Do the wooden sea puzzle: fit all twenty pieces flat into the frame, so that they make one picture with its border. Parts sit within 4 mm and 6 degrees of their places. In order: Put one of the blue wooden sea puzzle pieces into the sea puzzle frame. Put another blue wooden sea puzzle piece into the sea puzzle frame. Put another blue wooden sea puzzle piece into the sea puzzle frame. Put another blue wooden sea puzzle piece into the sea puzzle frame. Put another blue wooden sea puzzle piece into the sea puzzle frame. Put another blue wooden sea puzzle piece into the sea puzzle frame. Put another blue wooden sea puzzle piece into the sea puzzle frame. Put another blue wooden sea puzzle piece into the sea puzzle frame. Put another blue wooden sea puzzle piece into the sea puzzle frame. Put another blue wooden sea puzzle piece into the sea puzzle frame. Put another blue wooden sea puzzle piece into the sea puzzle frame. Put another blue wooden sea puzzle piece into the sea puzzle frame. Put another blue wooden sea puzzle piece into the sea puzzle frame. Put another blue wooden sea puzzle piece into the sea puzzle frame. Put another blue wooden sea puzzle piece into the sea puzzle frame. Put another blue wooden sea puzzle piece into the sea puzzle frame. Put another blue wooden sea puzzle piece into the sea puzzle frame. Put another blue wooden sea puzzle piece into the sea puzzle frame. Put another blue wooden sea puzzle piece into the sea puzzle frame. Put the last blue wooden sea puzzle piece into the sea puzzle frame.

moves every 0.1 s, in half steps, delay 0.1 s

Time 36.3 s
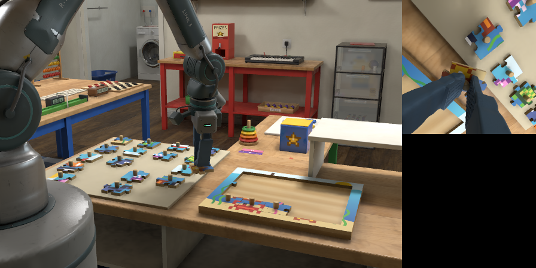C516 R500599536496599515475484596009e462462482

R591498414500450498500
R591498414500452498500
R589498414498452498500
R592498416498450500500
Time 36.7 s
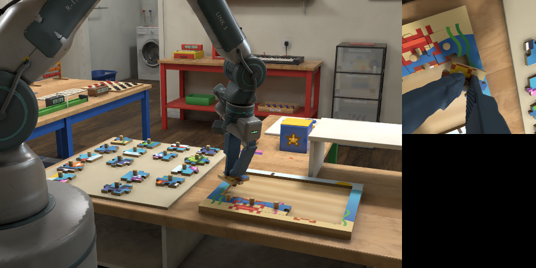C516 R519599518491599513444484581009e473464473

R592498416500450500500
R590498416500452498500
R581500422500456498500
R569504433498462498500
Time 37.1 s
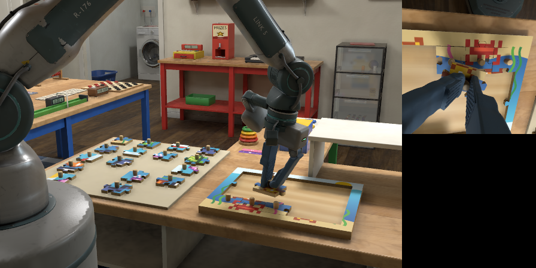C516 R535599503487599510422483560009e484470465

R554512449498470498500
R537520465500478498500
R520524481500488500500
R506522490
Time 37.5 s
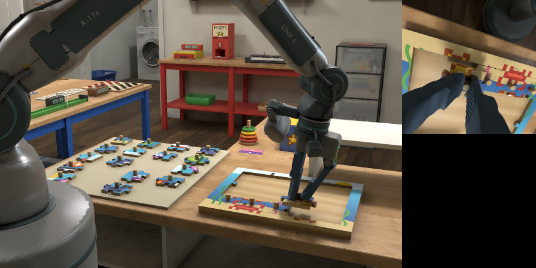C516 R550602489485599506409484537009e491476460

R500512498500498498500
hold
hold
hold
